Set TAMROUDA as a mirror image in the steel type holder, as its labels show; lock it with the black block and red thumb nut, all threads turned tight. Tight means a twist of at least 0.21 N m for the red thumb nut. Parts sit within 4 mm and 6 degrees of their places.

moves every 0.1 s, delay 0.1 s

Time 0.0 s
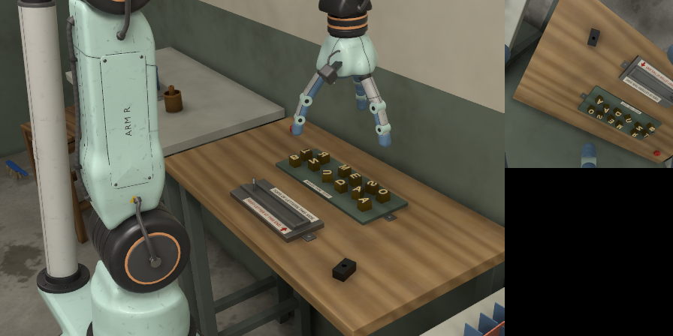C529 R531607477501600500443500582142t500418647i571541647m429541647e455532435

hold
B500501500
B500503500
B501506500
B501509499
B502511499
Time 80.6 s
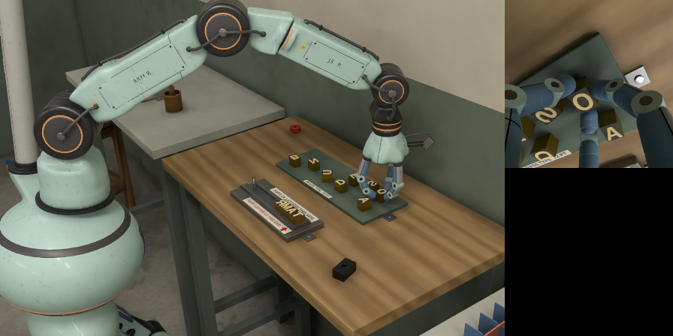C529 R560680540500600500449500414021t500478646i509505646m480512647e480583542

Rt500504499i497498498m505497498
hold
Rt500504499i496498499m505496498
Ri496498498m505496498
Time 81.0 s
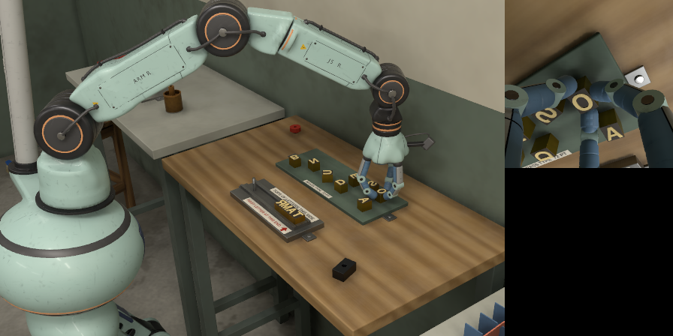C529 R560680540500600500449500414019t500479646i508505645m481512646e480583542

R500499500t500504498
R500494500m506495498
R500487500t500505498
R499478500
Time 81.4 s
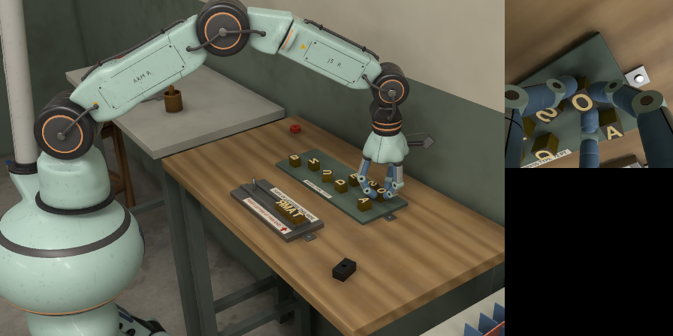C529 R560679540500600500449500414019t500479646i508505645m481512646e480582542

R498472500499497500500m506495497
R493477500500490500500t500506498i495497498m507495497
R487486501500481500500i495497497m507494496
R480494500500471500500
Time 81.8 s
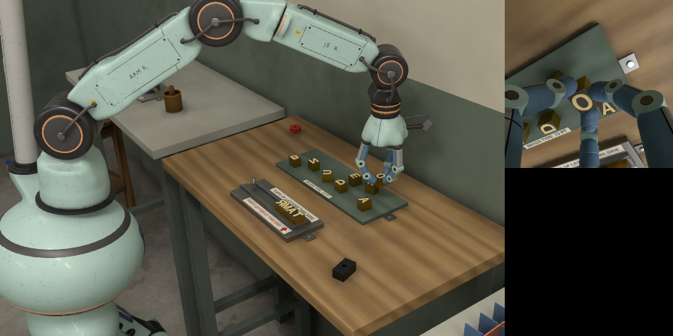C529 R557669540500600500458500409018t500479646i508505646m481512646e475575542

R475498501500462500500
R472499501500457500500
R470499501500455500500
R470499501500456501500
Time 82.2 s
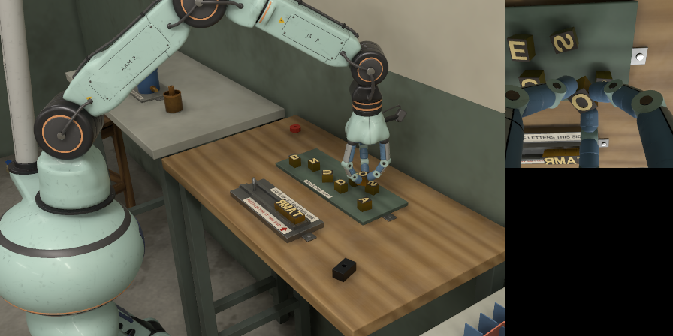C529 R546668541501600500514499401018t500479646i508504645m481511646e468565543

R470500501500455501500
R471500501500455501500
R470500501500454500500
R470499501499454500500
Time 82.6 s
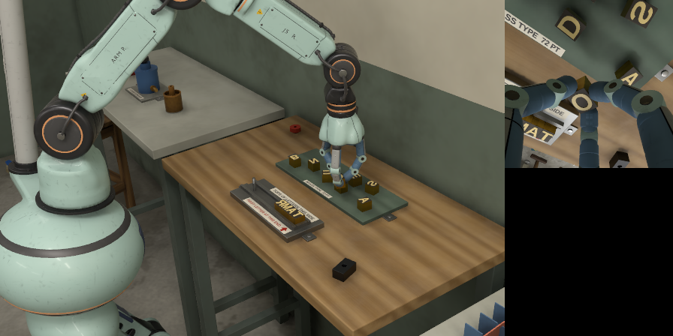C529 R533668541501600500573499432018t500479646i508504645m481511646e460556544

R470499501499455501500t500507497i496498498
R470500502500456501500
R471500501500455501500
R471499501499455501500
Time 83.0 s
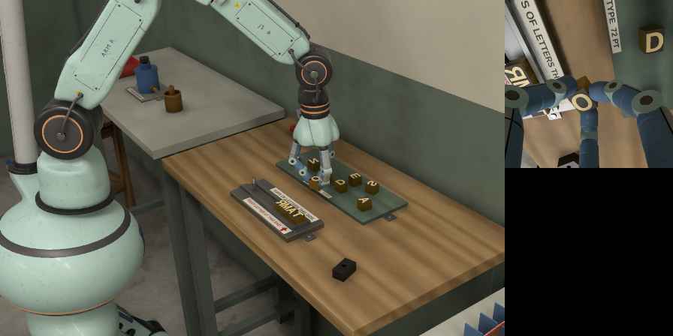C529 R520668541502600499600498493018t500479646i508504645m481511646e451550544

R470499501499454501500
R470499501499454501500
R470500501499455501500
R474501501500461501500
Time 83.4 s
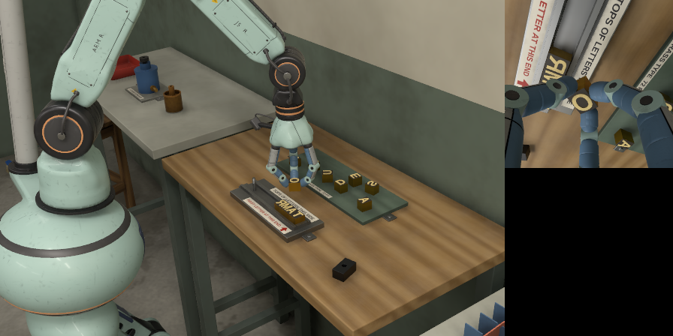C529 R507668541502600498581499558018t500479646i508504645m481511646e443545545

R480502501500469501500
R487506501499479501500
R492510500499488501500
R497510500500495501500
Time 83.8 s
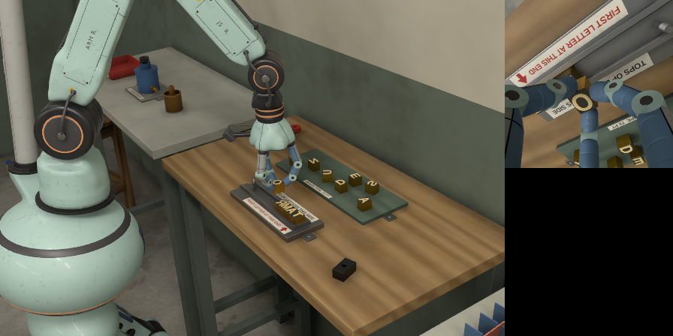C529 R500670541502600498553500585018t500479646i508504645m481511646e440543545

R499507500
R500503500
hold
hold
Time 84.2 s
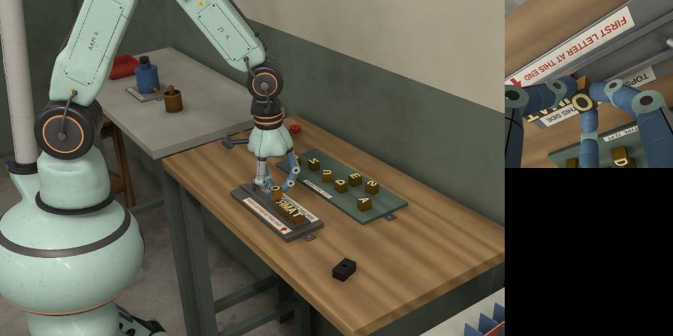C529 R499673541501600498550501587018t500479646i508504645m481511646e442544545

R500501500
R500502500500500499500
R500504501499500499500
R500506501
R500509501
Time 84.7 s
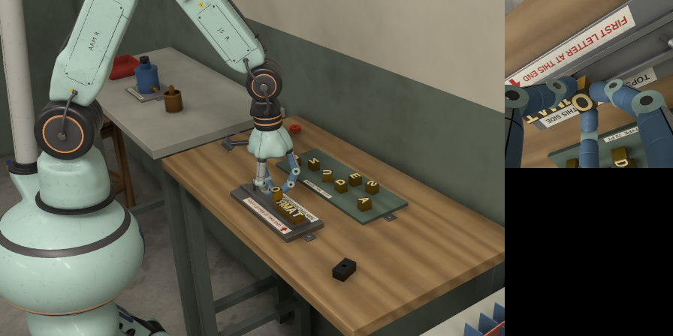C529 R499674541502600498550501587018t500479646i508504645m481511646e443545546

R500510500
R500509500
R500507500
R499505500
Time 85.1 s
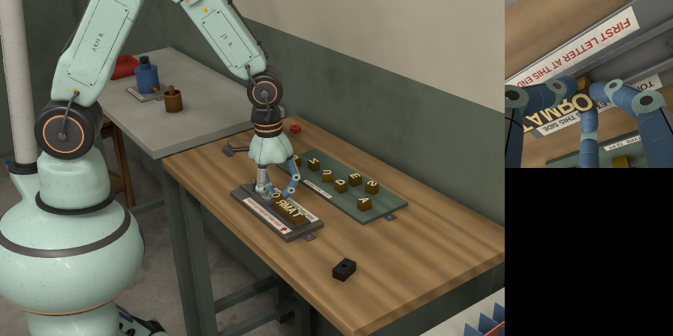C529 R499678541502600498550501587018t500479646i508504645m481511646e446547546

R500503500500500499500
hold
R500500499
R501500498
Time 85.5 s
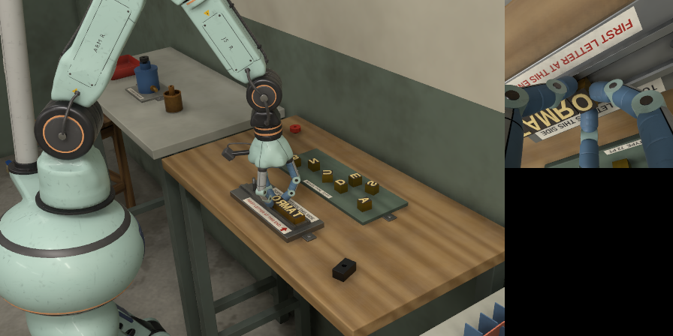C529 R499680541503600498550501587018t500479646i508504645m481511646e447547546

hold
R500500499
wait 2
Rt500505498i497498499m505495498
Rt500502499i499499499m502498499
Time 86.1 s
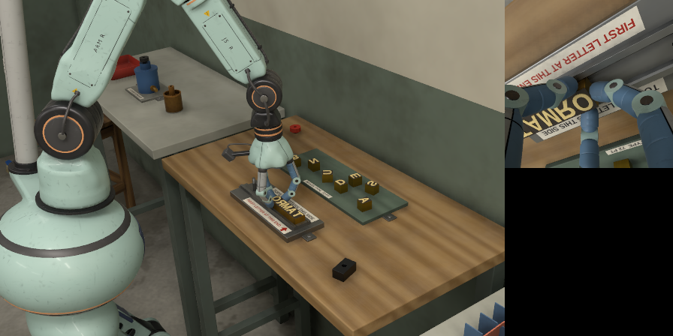C529 R499680541503600498550501587018t500480646i508505646m482512646e447547545

Rt500499500i501500500m499500500
Rt500497500i503502500m497501500
Rt500495500i504502500m496502500
Rt500493500i513508500m494502500
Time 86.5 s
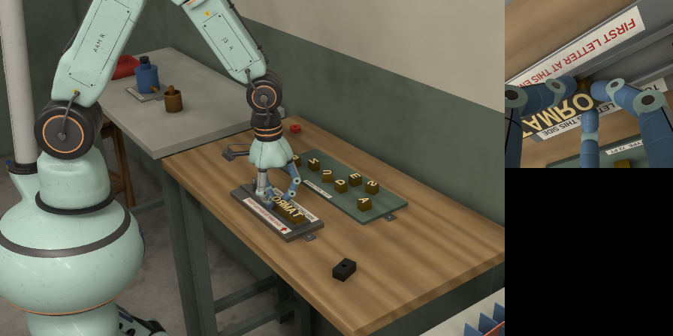C529 R499680541503600498550501587022t500478646i510506646m480513646e447547545

Rt500497500m497501500
Ri509505501m500499500
hold
R500495500
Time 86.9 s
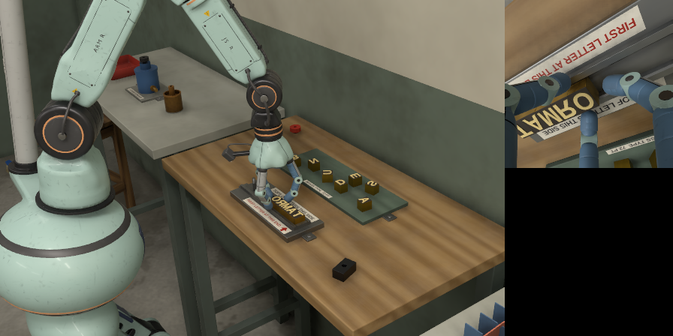C529 R499680541503600498550501587036t500473646i521513646m476514646e447547545

R500488500
R501480500
R503476502
R509481507500497501500
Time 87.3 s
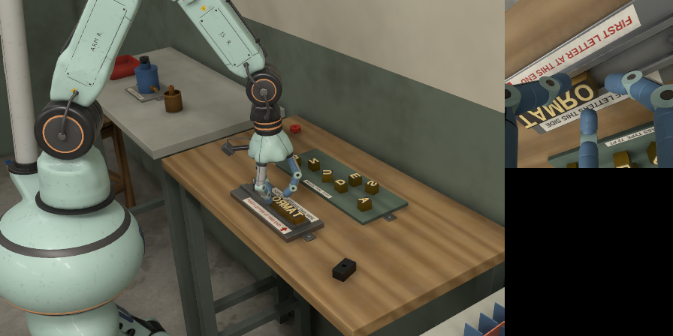C529 R500673541503600498550501587036t500473646i522513647m477513646e441544545

R517489512500494501500
R527496520500490501500
R535500527501487501500
R540501531501485501500
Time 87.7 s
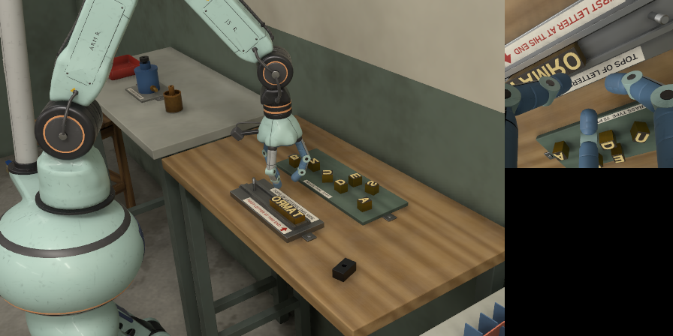C529 R508669548502600498540502592036t500473646i522513647m477513646e446547548

R542501532501484501500
R539502529501486501500
R534504525501488500500
R525507519501491500500
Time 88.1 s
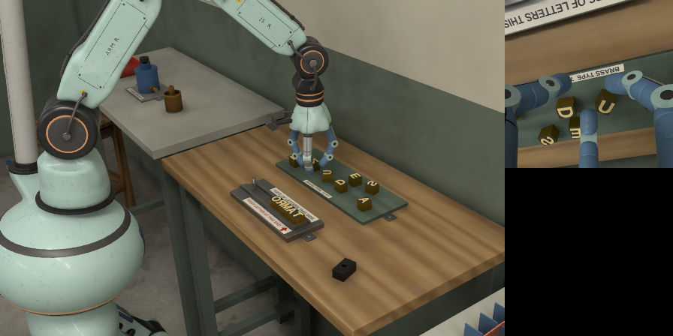C529 R525670561500600499519501598036t500473646i522513647m477513646e458556553

R516510513501494500500
R508509506501497499500
R503507502
hold
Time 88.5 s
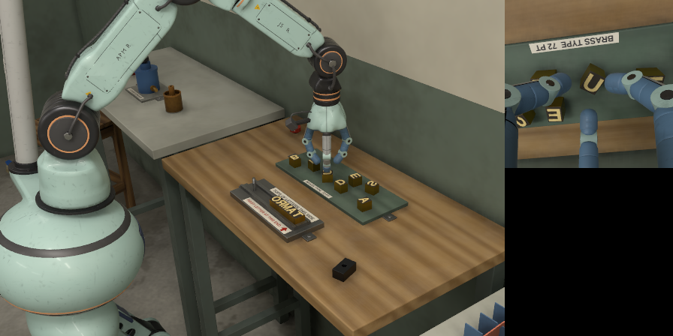C529 R531673566500600500511500599036t500473646i522513647m477513646e462560555

hold
hold
R500502500
R500504500500499500500
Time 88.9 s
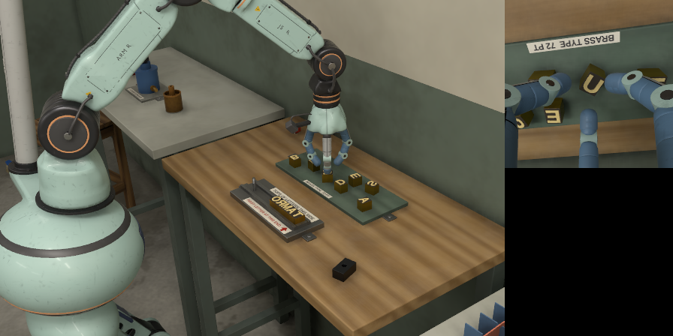C529 R531674566500600500511500599036t500473646i522513647m477513646e462560555

R500507500
R500509500500499500500
R499511500
R499511500
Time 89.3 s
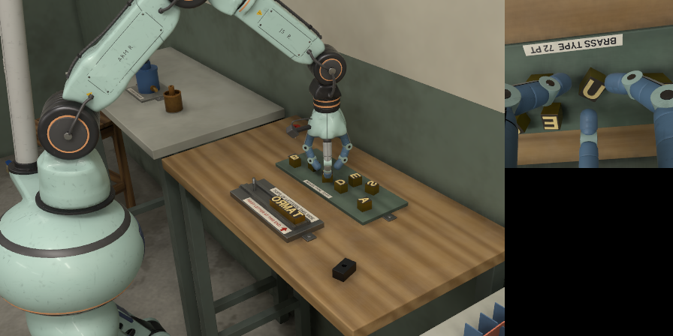C529 R531678566500600500509500600036t500473646i522513647m477513646e464562555

R500508500
R500504500
R500502500
hold
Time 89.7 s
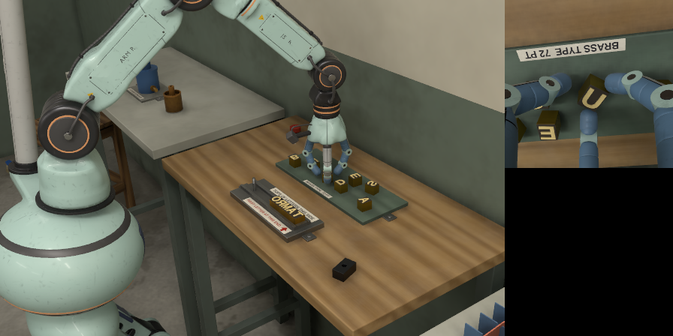C529 R531680566500600500509500600036t500473646i522513647m477513646e464563555

hold
Rt500504500i496497500m504498500
hold
Ri495497500m504498500
Rt500504501i495498500m504498500
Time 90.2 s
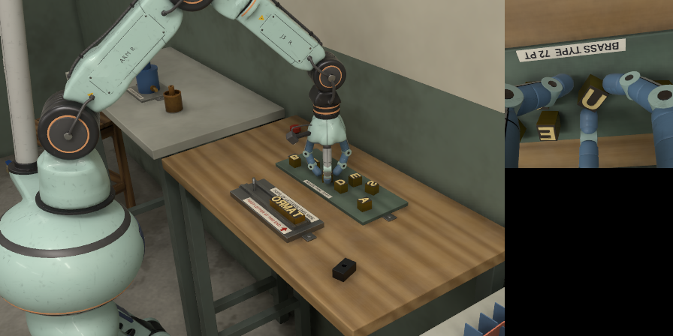C529 R531680566500600500509500600031t500476646i520511647m480512647e465563555

Ri499500500m499500500
Rt500504500m500501499
Rt500506500i500501499m500501500
hold
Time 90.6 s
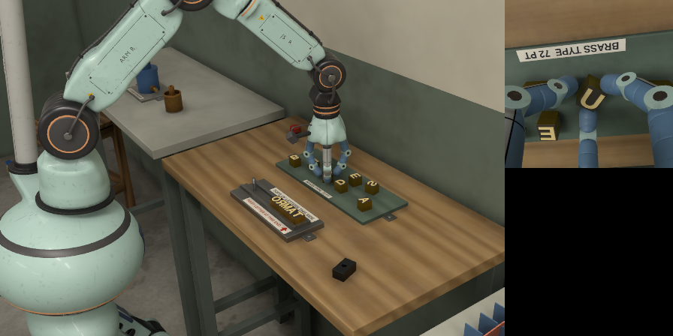C529 R531680566500600500509500600027t500481647i519510647m479511647e465563555

Rt500505500
Rt500505500
Rt500505500
Rt500505500
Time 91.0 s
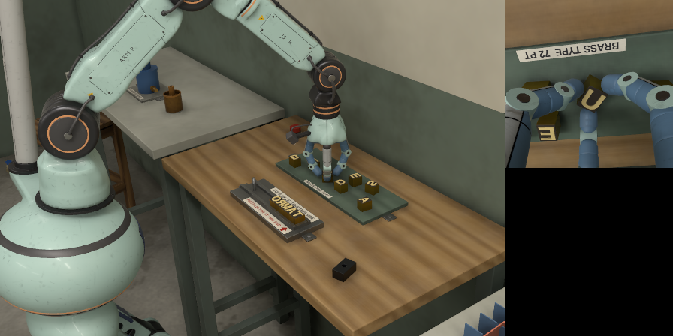C529 R531680566500600500509500600023t500487647i519511647m479512647e465563555

Rt500502499i496498499m505497498
Rt500504497i492495496m509495496
Rt500504497i490495496m511494496
Rm509496496
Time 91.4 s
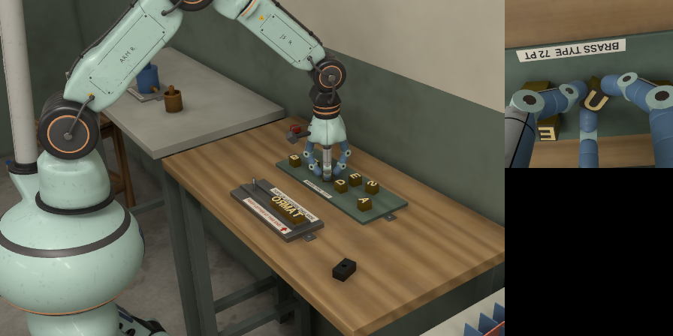C529 R531680566500600500509500600019t500490646i518509646m481510646e465563555

hold
hold
R500493500
R500486500
